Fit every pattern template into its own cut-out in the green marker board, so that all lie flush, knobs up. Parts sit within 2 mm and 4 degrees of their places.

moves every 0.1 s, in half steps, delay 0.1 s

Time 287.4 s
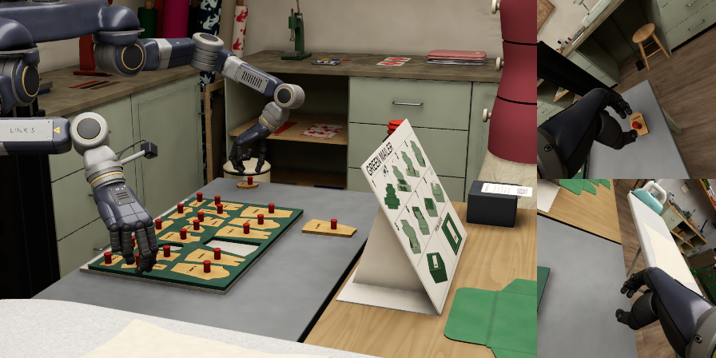C517 R442625543500600500563500422030t515524624i524569625m506569625r490540566l478539560e348572546 L486639741499600500598501482030t515476625i523431625m506431626r490460566l478461560e454562772

hold
hold
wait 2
L497498499
L497498497
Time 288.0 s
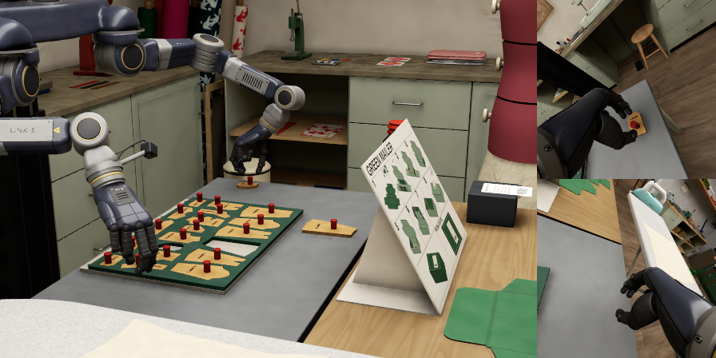C517 R442625543500600500563500422030t515524624i524569625m506569625r490540566l478539560e348572546 L487640741499600500598501481030t515476625i523431625m506431626r490460566l478461560e455563772

hold
hold
hold
L500506500t500494500i500504500m500506499
L500514500
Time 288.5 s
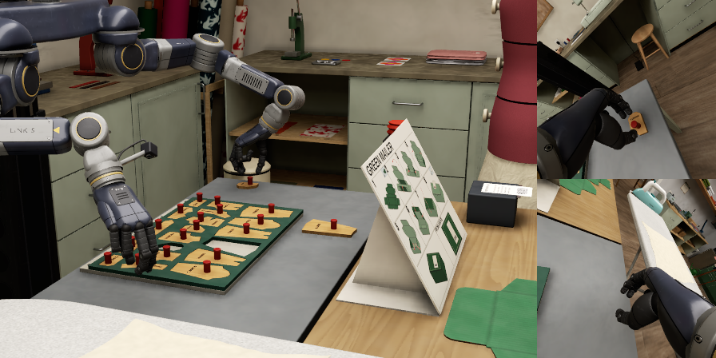C517 R442625543500600500563500422030t515524624i524569625m506569625r490540566l478539560e348572546 L486640741499600500598501481030t515476625i523431625m506431626r490460566l478461560e455563772

L499520498t500494500i500505500m500506500
L497524499t500495500i500505500m500505500
L498522501t500495500i500505500m500505500
L499516503t500495500i500505500m500505500
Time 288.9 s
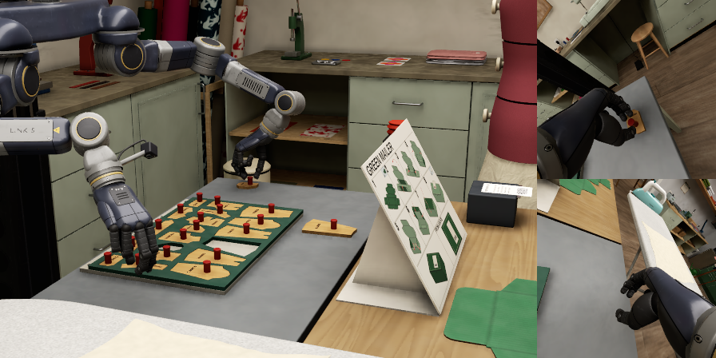C517 R442625543500600500563500422030t515524624i524569625m506569625r490540566l478539560e348572546 L486644740499600500598501481016t515468625i523437625m506438625r490460566l478461560e455566771

L498508501t499495500i500505500m500505500
L497504499t499494500i500505500m500505500
Lt500497498i500501499m500501499
Lt501496498r500500498l501500498
